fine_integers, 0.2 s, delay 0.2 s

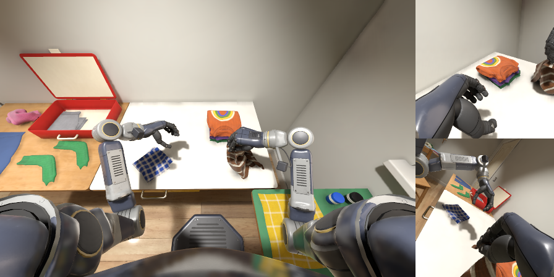R 398 -95 946, 13 43 -89, 27 85 45, 0, tips 13 42 124, 22 47 125, 2 49 126, -12 47 122, -28 49 110. L 450 153 936, -8 -49 -87, -91 40 -14, 47, tips 15 -16 124, 21 -78 125, 4 -78 126, -12 -78 122, -28 -80 109. Base. Head 0 54. Camera 105 0 1430, 58 0 -81, 0 -100 0
39811,-9495,94642,4544,29580,7019,0,1262,4222,12408,2150,4710,12460,168,4886,12613,-1238,4711,12172,-2772,4884,10956,45048,15331,93650,14625,-23226,5411,4701,1494,-1581,12417,2123,-7764,12518,408,-7799,12557,-1241,-7835,12152,-2753,-7990,10941,0,0,0,11,9500

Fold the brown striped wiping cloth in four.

41350,-8046,98152,4245,29451,7605,0,1979,7985,10254,1808,2722,11384,465,3679,11984,-1234,4757,12168,-2769,4959,10873,45406,15816,93238,14555,-21555,6260,4711,1511,-1611,12497,2119,-7725,12595,411,-7806,12553,-1238,-7855,12155,-2752,-7977,10938,-9,26,3,29,9497
